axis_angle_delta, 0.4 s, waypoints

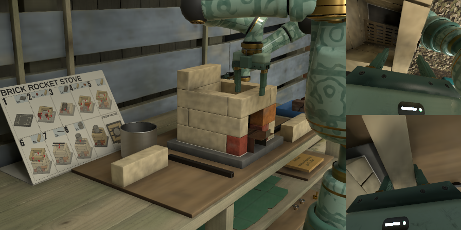R 508 -212 72, 0 1 -100, 0 -100 -1, 49. L 338 35 234, 0 -1 -100, -100 0 0, 76. Base. Camera -297 1232 528, 60 -75 -27, -78 -62 0

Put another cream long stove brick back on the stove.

right position: -0.9 0.4 7.8; rotation: -0.47 0.88 -0.09 0.4; gripper: 3.9
left position: 2.7 6.6 3.0; rotation: 0.39 0.74 0.55 0.5
base: 0.0 0.0 0.0
